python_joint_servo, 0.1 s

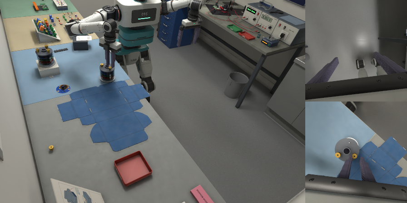R joints 81 68 -61 104 -88 111 95, 420 -379 141, 0 0 -100, 86 50 0, 28. L joints 122 29 -103 82 -63 97 -129, 489 155 236, 0 0 -100, 0 -100 0, 128. Torso joints 298. Base. Camera 1530 -822 948, -59 44 -68, 50 86 11
right.servo_j([1.409, 1.190, -1.058, 1.810, -1.544, 1.942, 1.653])
right.gripper.move(0.028)
left.servo_j([2.129, 0.508, -1.801, 1.427, -1.100, 1.693, -2.249])
left.gripper.move(0.128)
torso.move(0.298)
base.move(0.000, 0.000, 0.000)

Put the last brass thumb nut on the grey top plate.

right.servo_j([1.408, 1.187, -1.059, 1.806, -1.546, 1.942, 1.652])
left.servo_j([2.128, 0.506, -1.802, 1.423, -1.100, 1.694, -2.252])
base.move(0.021, 0.000, 0.000)
